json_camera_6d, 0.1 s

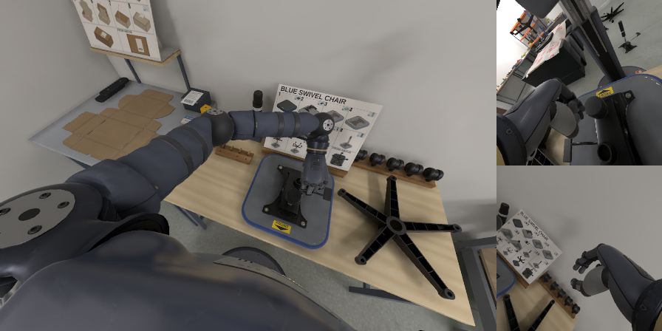R 523 -79 284, 1 23 97, 2 -97 23, 17, tips 15 31 124, 23 62 125, 6 63 125, -10 40 66, -21 39 60. L 188 82 580, -1 64 76, 12 -76 64, 0, tips 21 -44 81, 17 -48 124, 6 -44 74, -10 -40 67, -22 -38 60. Base. Head 21 57. Camera 727, 0 -55 -84
{"right": {"position": [0.523, -0.079, 0.284], "rotation": [-1.000, -0.014, 0.013, 0.017, -0.973, 0.229], "gripper": 0.017, "thumb": [0.015, 0.031, 0.124], "index": [0.023, 0.062, 0.125], "middle": [0.006, 0.063, 0.125], "ring": [-0.010, 0.040, 0.066], "little": [-0.021, 0.039, 0.060]}, "left": {"position": [0.188, 0.082, 0.580], "rotation": [-0.993, -0.101, 0.068, 0.121, -0.758, 0.641], "gripper": 0.000, "thumb": [0.021, -0.044, 0.081], "index": [0.017, -0.048, 0.124], "middle": [0.006, -0.044, 0.074], "ring": [-0.010, -0.040, 0.067], "little": [-0.022, -0.038, 0.060]}, "base": [0.000, 0.000, 0.000], "head": [0.365, 0.990]}

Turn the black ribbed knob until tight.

{"right": {"position": [0.524, -0.079, 0.284], "rotation": [-1.000, -0.015, 0.012, 0.017, -0.973, 0.231], "gripper": 0.017, "thumb": [0.015, 0.031, 0.124], "index": [0.023, 0.062, 0.125], "middle": [0.006, 0.063, 0.125], "ring": [-0.010, 0.040, 0.066], "little": [-0.021, 0.039, 0.060]}, "left": {"position": [0.206, 0.086, 0.595], "rotation": [-0.993, -0.100, 0.068, 0.118, -0.687, 0.717], "gripper": 0.000, "thumb": [0.021, -0.044, 0.081], "index": [0.017, -0.046, 0.124], "middle": [0.006, -0.044, 0.074], "ring": [-0.010, -0.040, 0.067], "little": [-0.023, -0.039, 0.060]}, "base": [0.000, 0.000, 0.000], "head": [0.362, 0.989]}
